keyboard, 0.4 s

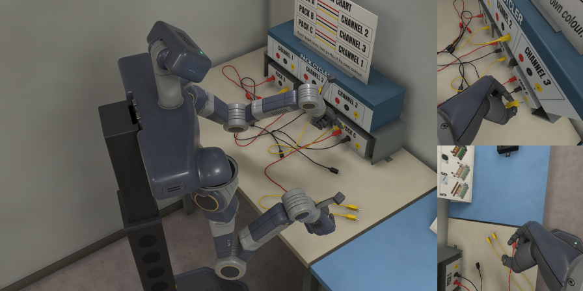R 249 1235 998, 29 44 85, 34 78 -52, 13, tips 16 27 124, 15 67 125, 7 43 74, -10 40 66, -22 39 59. L 343 1247 1390, 70 69 -16, 29 -49 -82, 2, tips 15 -34 124, 16 -57 125, 7 -45 63, -10 -42 56, -22 -42 51. Base. Camera 2266, -4 69 72, 100 6 0

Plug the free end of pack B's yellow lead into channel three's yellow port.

R> x1 L> d23 r10 w20 k3 q9 l1 x2 thumb -1 10 5 index -2 -9 5 ring 0 -1 -1
